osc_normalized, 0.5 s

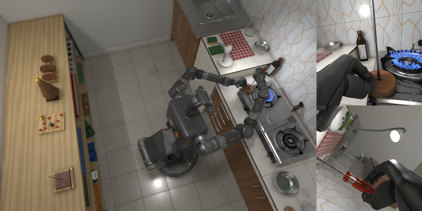R 715 142 353, 88 48 -3, -48 88 2, 17, tips 14 31 124, 23 63 125, 6 63 125, -10 43 56, -22 41 51. L 690 167 100, 49 -42 -76, -87 -32 -38, 0, tips 14 -42 123, 22 -51 126, 4 -50 125, -13 -51 122, -28 -53 109. Base. Camera -372 -402 1642, 16 40 -90, 93 -37 1

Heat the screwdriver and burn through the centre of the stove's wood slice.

[0.009, 0.000, -0.031, 0.000, 0.000, 0.000, 0.95, 0.000, 0.000, 0.000, 0.000, 0.000, 0.000, 0.000, 0.000, 0.000, 0.000, 0.000, 0.000, 0.000, 0.000, 0.000, 0.000, 0.000, 0.000, 0.000, 0.000, 0.000, 1.00, 0.000, 0.000, 0.000, 0.000, 0.000, 0.000, 0.000, 0.000, 0.000, 0.000, 0.000, 0.000, 0.000, 0.000, 0.000, 0.000, 0.000, 0.000]
